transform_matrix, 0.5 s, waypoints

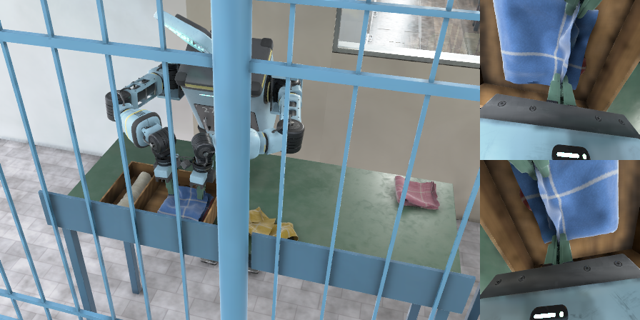R 583 -52 51, 1 8 -100, 100 0 1, 2. L 579 56 49, 0 -8 -100, -100 0 0, 2. Base. Camera 1869 566 1170, -79 -22 -58, -27 96 0
right matrix: -0.004 1.000 0.006 0.583 0.997 0.003 0.080 -0.052 0.080 0.006 -0.997 0.051; gripper: 0.002
left matrix: 0.004 -1.000 0.000 0.579 -0.997 -0.004 -0.083 0.056 0.083 0.000 -0.997 0.049; gripper: 0.002
base: 0.000 0.000 0.000

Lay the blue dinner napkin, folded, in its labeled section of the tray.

right matrix: -0.004 1.000 0.019 0.575 0.997 0.002 0.075 -0.052 0.074 0.019 -0.997 0.050; gripper: 0.031
left matrix: 0.002 -1.000 0.012 0.570 -0.997 -0.003 -0.082 0.056 0.082 -0.012 -0.997 0.049; gripper: 0.032
